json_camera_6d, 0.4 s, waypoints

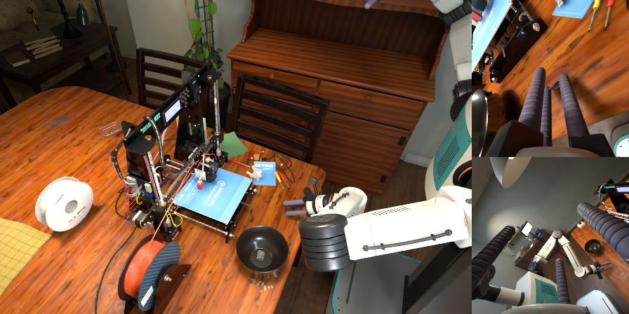R 338 -474 845, -58 62 -53, -81 -42 41, 116. L 199 190 1185, -73 17 66, 64 -16 75, 28. Camera 1003, 0 -71 -70
{"right": {"position": [0.338, -0.474, 0.845], "rotation": [-0.031, -0.666, -0.745, -0.812, -0.417, 0.408], "gripper": 0.116}, "left": {"position": [0.199, 0.190, 1.185], "rotation": [-0.236, -0.972, -0.009, 0.644, -0.163, 0.747], "gripper": 0.028}}

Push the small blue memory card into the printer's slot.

{"right": {"position": [0.337, -0.474, 0.845], "rotation": [-0.031, -0.666, -0.746, -0.812, -0.418, 0.407], "gripper": 0.116}, "left": {"position": [0.199, 0.182, 1.177], "rotation": [-0.236, -0.972, -0.011, 0.645, -0.165, 0.746], "gripper": 0.018}}
